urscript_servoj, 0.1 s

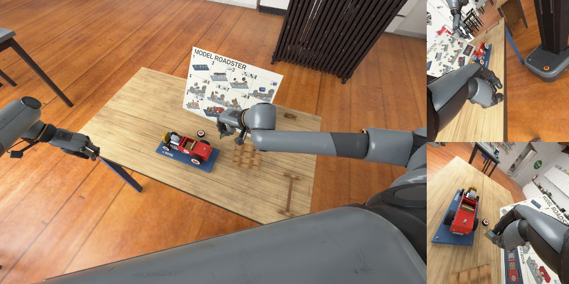R joints 28 67 -64 119 21 -36 49, 515 -151 150, 9 3 -100, 85 52 10, 0, tips 17 39 123, 24 55 124, 6 54 124, -14 42 56. L joints 44 55 -50 54 112 -82 -105, 548 387 104, -1 1 -100, 17 98 1, 11, tips 17 -41 123, 25 -68 125, 6 -68 125, -14 -43 56. Torso joints 795. Base. Head -13 58. Camera 118 -15 735, 52 -12 -85, -22 -98 0
servoj([0.4866, 1.1758, -1.1186, 2.0760, 0.3664, -0.6359, 0.8526]) # right
rq_move(255) # right
set_thumb([0.017, 0.039, 0.123]) # right
set_index([0.024, 0.055, 0.124]) # right
set_middle([0.006, 0.054, 0.124]) # right
set_ring([-0.014, 0.042, 0.056]) # right
servoj([0.7660, 0.9647, -0.8786, 0.9376, 1.9588, -1.4246, -1.8394]) # left
rq_move(227) # left
set_thumb([0.017, -0.041, 0.123]) # left
set_index([0.025, -0.068, 0.125]) # left
set_middle([0.006, -0.068, 0.125]) # left
set_ring([-0.014, -0.043, 0.056]) # left
set_torso([0.795])
set_base([0.000, 0.000, 0.0000])
set_head([-0.2191, 1.0070])

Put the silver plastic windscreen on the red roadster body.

servoj([0.6192, 1.0657, -1.2000, 2.0056, 0.4821, -0.6191, 0.7146]) # right
set_thumb([0.018, 0.048, 0.120]) # right
set_index([0.024, 0.051, 0.123]) # right
set_middle([0.006, 0.050, 0.122]) # right
set_ring([-0.013, 0.042, 0.057]) # right
set_index([0.026, -0.067, 0.125]) # left
set_ring([-0.013, -0.042, 0.056]) # left
set_base([0.000, 0.000, 0.0001])
set_head([-0.2163, 1.0062])
